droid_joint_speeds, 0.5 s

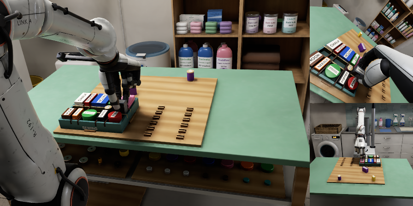R joints -2 -17 133 -8 30 -8, 519 35 80, 2 -1 -100, 100 4 2, 27, tips 22 42 177, 34 91 178, 9 90 178, -14 60 80, -31 59 73. Torso joints 412. Base. Camera -332 -343 559, 84 26 -47, 25 -97 -8

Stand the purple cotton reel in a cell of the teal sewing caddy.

[0.12, 0.16, -0.20, 0.21, 0.07, -0.35, 0.68, 0.000, -0.016, 0.000, 0.000, 0.015, 0.000, 0.000, 0.020, 0.000, 0.001, -0.006, 0.017, 0.000, -0.007, 0.011, 0.000, 0.000, 0.000, 0.000]
